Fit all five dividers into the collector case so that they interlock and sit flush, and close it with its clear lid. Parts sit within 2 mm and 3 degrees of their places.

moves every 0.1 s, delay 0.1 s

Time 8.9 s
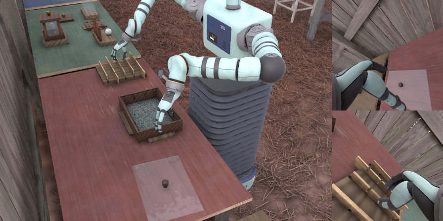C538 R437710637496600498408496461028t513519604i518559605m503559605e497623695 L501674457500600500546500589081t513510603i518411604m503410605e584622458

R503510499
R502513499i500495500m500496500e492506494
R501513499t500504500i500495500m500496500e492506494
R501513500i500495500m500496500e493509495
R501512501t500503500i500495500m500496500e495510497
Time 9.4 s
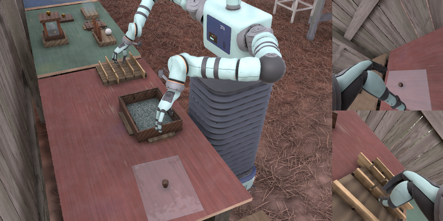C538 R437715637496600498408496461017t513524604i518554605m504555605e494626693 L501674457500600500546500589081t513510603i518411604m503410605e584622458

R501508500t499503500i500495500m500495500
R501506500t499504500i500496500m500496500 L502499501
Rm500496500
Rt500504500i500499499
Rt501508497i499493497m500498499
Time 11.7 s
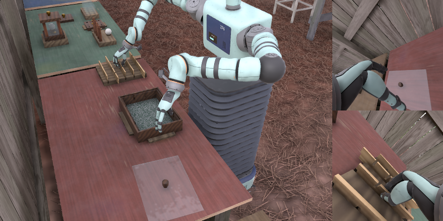C538 R437720637497600498408497461000t513533603i518546605m503546604e493629692 L501674457500600500546500589081t513510603i518411604m503410605e584622458

R503469499500499500500
R507459489500494501500
R511457478500489501500
R517471463500481500500
R523489450499475500500
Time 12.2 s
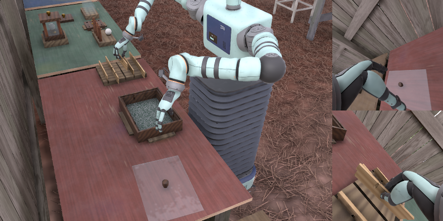C538 R440703630496600498413496450000t513533603i518546605m503546604e497621695 L501674457500600500546500589081t513510603i518411604m503410605e584622458

R525497445499472500500
R525498445499472500500
R526498445499472500500e475507475
R527498445499472500500e473505468 Le498499500
R526498445499472501500e472504463
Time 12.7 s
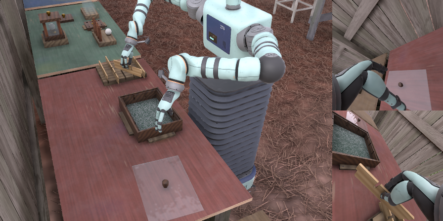C538 R453702600498600496450495413000t513533603i518546605m503546604e487624686 L501674457500600500546500589081t513510603i518411604m503410605e584622458

R526499445499472501500
R525498445499472500500
R525498446499472500500
R525498446499472500500
R526498447499472500500
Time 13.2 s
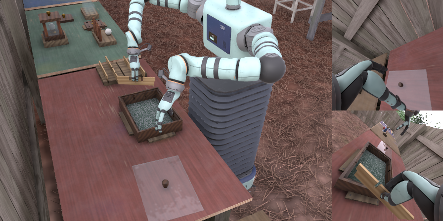C538 R467702569500600494501494400000t513533603i518546605m503546604e473626663 L501675457500600500546500589081t513510603i518411604m503410605e584622458

R523500452498475500500
R519503460498479500500
R513506475499487500500
R507508489499494500500
R503506497
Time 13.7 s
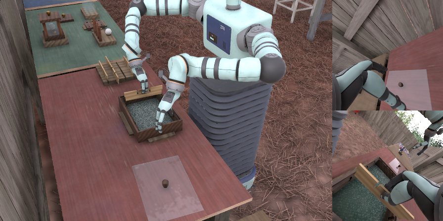C538 R476705548503600494538493408000t513533603i518546605m503546604e468637641 L501675457500600500546500589081t513510603i518411604m503410605e584622458

R501504501
R500503502
R501503501
R501502501
hold
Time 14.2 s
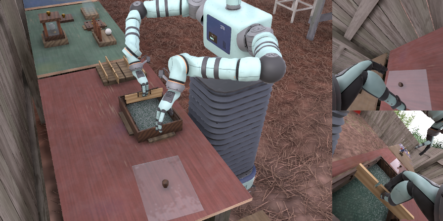C538 R476708547503600493539492408000t513533603i518546605m503546604e468640639 L501675457500600500546500589081t513510603i518411604m503410605e584622458

R500499501
R501499501
hold
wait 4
R500499502500499500500
hold
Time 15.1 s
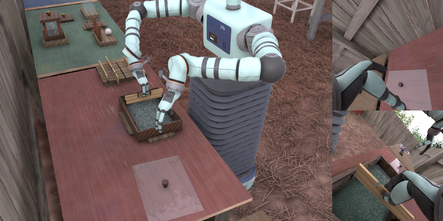C538 R476708547503600493538492408000t513533603i518546605m503546604e468641639 L501675457500600500546500589081t513510603i518411604m503410605e584622458

hold
hold
R502501499504500499500
R503504498507499499500
R503504499
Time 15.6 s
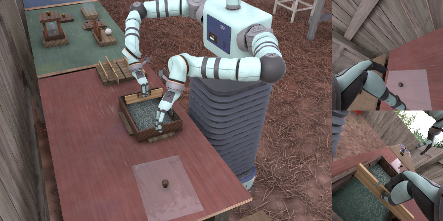C538 R476709547504600495539494408000t513533603i518546605m503546604e468641638 L501674457500600500546500589081t513510603i518411604m503410605e584622458

R502503500
R500502501
hold
R498499501
R497499500
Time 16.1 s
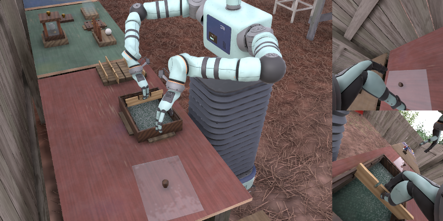C538 R477711547504600499540498408000t513533603i518546605m503546604e468641636 L501675457500600500546500589081t513510603i518411604m503410605e584622458

R499500499
R500500500
R501502501
R502504502
R502507502
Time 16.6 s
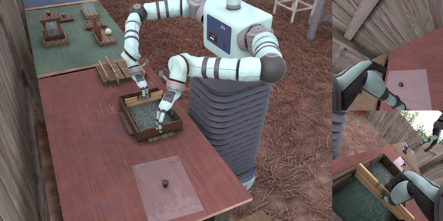C538 R476712546504600499540498408000t514533603i518546605m503546604e468642635 L501674457500600500546500589081t513510603i518411604m503410605e584622458

R501507501
R501505501
R501502501
R501501501
hold
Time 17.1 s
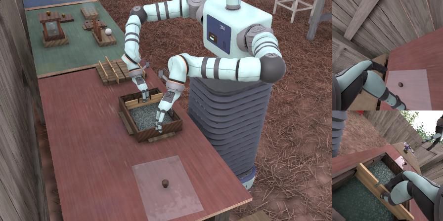C538 R476715547504600499540498408000t514533603i518546605m503546604e469645635 L501675457500600500546500589081t513510603i518411604m503410605e584622458

hold
hold
R501500501
R502501500
R502501500500500501500
R501500501
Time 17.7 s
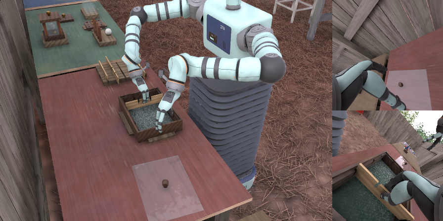C538 R476716546504600499540498408000t514533603i518546605m503546604e469645635 L501675457500600500546500589081t513510603i518411604m503410605e584622458

R500500503
R500500504
R499500504
R499500504
hold
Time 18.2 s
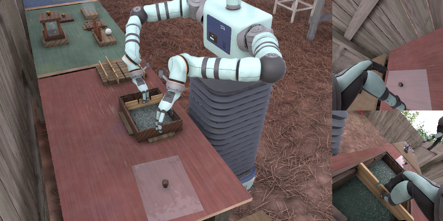C538 R476717547503600499540498408000t514533603i518546605m503546604e469645635 L501675457500600500546500589081t513510603i518411604m503410605e584622458

R502499501e500499498
R502499500e500499496
R502499498e500501496
Re500502497
R502499499
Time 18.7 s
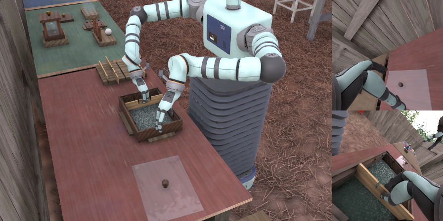C538 R476717547503600499540498408000t514533603i518545605m503546604e469645635 L501675457500600500546500589081t513510603i518411604m503410605e584622458

R501499500
R500499501
hold
hold
hold
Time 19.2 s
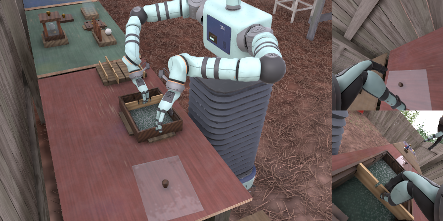C538 R476717547503600499540498408000t514533603i518545605m503546604e469645634 L501675457500600500546500589081t513510603i518411604m503410605e584622458

R501500501499500500500
R501502501
R501503500499500500500
R502503500
R502504500
R501504500
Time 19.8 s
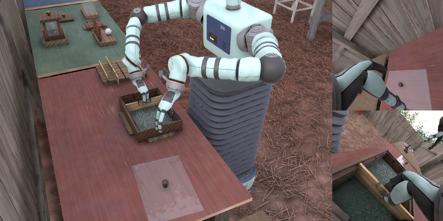C538 R476719547503600498540497408000t514533603i518545605m503546604e469647635 L501674457500600500546500589081t513510603i518411604m503410605e584622458

R501504500
R501503500
R502502500
R502501500
hold
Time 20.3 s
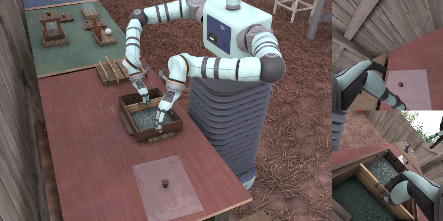C538 R476722547503600498540497408000t514533603i518545605m503546604e469649634 L501674457500600500546500589081t513510603i518411604m503410605e584622458

hold
Rt504520490i498484492m501494497
Rt501509497i499493497m500497499
R501498500t500499500i499500500m500501500
R501497501i499501500
R501497501t500499500i500502500m500502500
R501495501t500499500i500502500m500503500
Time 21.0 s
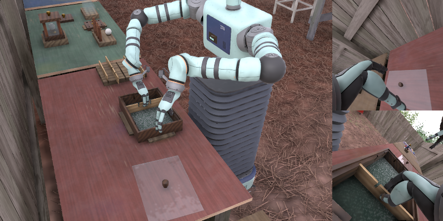C538 R476721547503600498540497408004t514530604i518546605m503547604e469649634 L501675457500600500546500589081t513510603i518411604m503410605e584622458

R501484501t500497500i500505500m500505500
R499472504500501500500t499493500i500508500m500507500
R491467518500508500500i500507500m500506501e497472520
R482470534500516500500m500504501e499467535
R474481547500522500500t500498501e504472546
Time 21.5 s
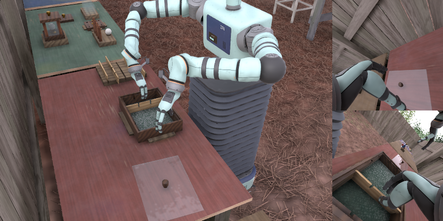C538 R473710552503600498532497405018t513523604i518554605m503554605e468641639 L501675457500600500546500589081t513510603i518411604m503410605e584622458

R470493554500525500500i500501500m500501500e509478549
R468498556500527500500e512481545
R468499556500527500500
R469499555500526500500
R469499555501526500500
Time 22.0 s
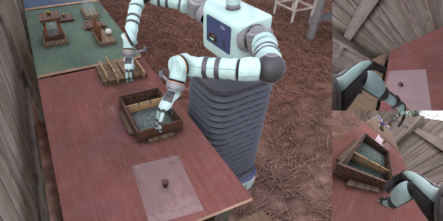C538 R456707581501600496484496401021t513522605i518556605m503556605e474628665 L501675457500600500546500589081t513510603i518411604m503410605e584622458

R469500555501527501500
R469499555501527501500
R469499555500527500500
R468499555500527500500
R468499554501527501500
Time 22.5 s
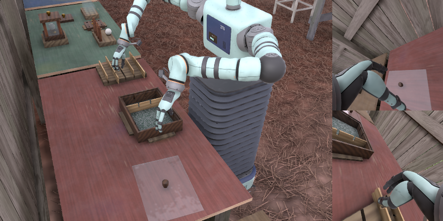C538 R439707612499600496437496422021t513522605i518556605m503556605e485624683 L501674457500600500546500589081t513510603i518411604m503410605e584622458

R469499554501527501500
R471500550501525501500
R474502544501521500500
R483506530501514500500
R492508514501508501500
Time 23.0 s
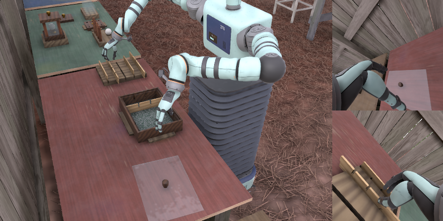C538 R423709639497600498410497457021t513522605i518556605m503556605e491624690 L501674457500600500546500589081t513510603i518411604m503410605e584622458

R497507505
R500504501
R501503500500500500500
R501502499
R501501499
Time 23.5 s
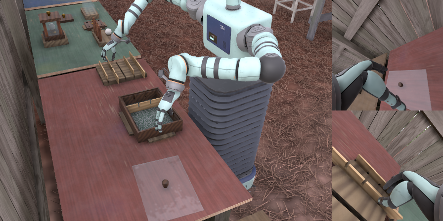C538 R421712641497600498408496461021t513522605i518556605m503556605e491626690 L501674457500600500546500589081t513510603i518411604m503410605e584622458

R501500500
R502500500
Re498497497
hold
hold
